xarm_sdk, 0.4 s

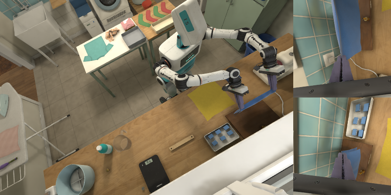R 662 -61 227, 67 -16 -72, -70 16 -69, 3. L 718 190 227, 68 -15 -72, -70 16 -69, 3. Base. Camera 611 -614 1230, -41 12 -90, 63 75 -18
right.set_servo_cartesian([662.3, -60.6, 226.5, -136.2, -0.1, -102.8])
right.set_gripper_position(18)
left.set_servo_cartesian([718.0, 189.7, 227.1, -136.0, 0.2, -102.6])
left.set_gripper_position(19)
base.move(0.0, 0.0, 0.0)

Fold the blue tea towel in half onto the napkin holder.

right.set_servo_cartesian([758.8, -81.4, 203.3, -120.1, -0.1, -102.6])
right.set_gripper_position(33)
left.set_servo_cartesian([813.5, 168.1, 204.2, -119.8, 0.3, -102.7])
left.set_gripper_position(38)
base.move(-0.1, 0.0, 0.0)
